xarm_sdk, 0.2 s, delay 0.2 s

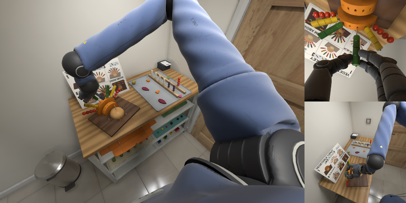R 788 9 219, 74 9 -66, -40 85 -33, 10, tips 0 -16 176, 15 17 177, -15 17 177. Base. Camera 128 -46 665, 62 -37 -69, -51 -86 0
arm.set_servo_cartesian([787.9, 8.9, 218.6, -153.4, 42.1, -136.1])
arm.set_gripper_position(57)
arm.move_thumb(0.0, -15.8, 175.6)
arm.move_index(15.2, 16.8, 177.5)
arm.move_middle(-15.2, 17.1, 177.4)
base.move(0.0, 0.0, 0.0)

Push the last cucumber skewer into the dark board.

arm.set_servo_cartesian([791.7, 8.5, 209.9, -154.3, 42.8, -136.3])
arm.set_gripper_position(0)
arm.move_thumb(0.0, 4.4, 166.5)
arm.move_index(15.2, -2.0, 169.5)
arm.move_middle(-15.2, -0.4, 170.0)
base.move(-0.1, 0.0, 0.0)
